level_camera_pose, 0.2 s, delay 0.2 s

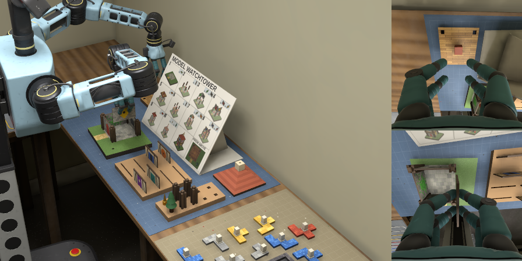R -262 1154 1934, 0 100 -1, 45 -1 -89, 0, tips 19 -5 130, 19 8 130, -19 8 130, -19 -5 131. L -161 1162 2227, 0 100 0, 52 0 -85, 34, tips 19 25 131, 19 -25 131, -19 -25 131, -19 25 131. Base. Camera 1305, 0 54 84, 100 0 0
R435789733500600499545499411000t500500500i500500500m500500500r500500500 L460790807500600500552500415034t500500500i500500500m500500500r500500500 B500500500

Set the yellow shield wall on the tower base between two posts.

R434791736500600500545500411000t500527481i500458463m500459463r500541461
